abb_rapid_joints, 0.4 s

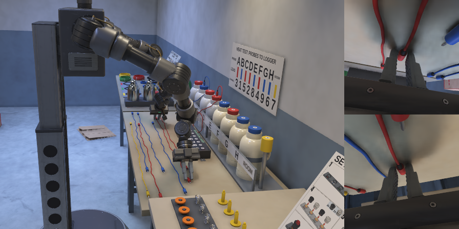R joints 68 11 -136 67 -75 -19 71, 468 -377 777, 0 -66 -75, 100 0 0, 15. L joints 68 16 -134 69 -74 -22 70, 457 411 776, -2 65 -76, -100 -3 0, 15. Torso joints 858. Base. Camera 118 -1598 1460, 20 93 -31, 98 -20 5
T_ROB_R: MoveAbsJ [68.3,11.1,-136.3,66.7,-74.6,-19.3,70.9], vmax, fine, tool0;
T_ROB_R: g_MoveTo 14.9;
T_ROB_L: MoveAbsJ [67.9,16.4,-134.2,68.8,-74.2,-22.1,69.7], vmax, fine, tool0;
T_ROB_L: g_MoveTo 15.4;
Set_torso [857.6];
Set_base [0.0,0.0,0.0];

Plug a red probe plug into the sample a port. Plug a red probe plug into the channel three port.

T_ROB_R: MoveAbsJ [68.3,11.1,-136.3,66.6,-74.6,-19.3,70.9], vmax, fine, tool0;
T_ROB_R: g_MoveTo 0.0;
T_ROB_L: MoveAbsJ [67.8,16.3,-134.2,68.8,-74.3,-22.1,69.8], vmax, fine, tool0;
T_ROB_L: g_MoveTo 0.4;
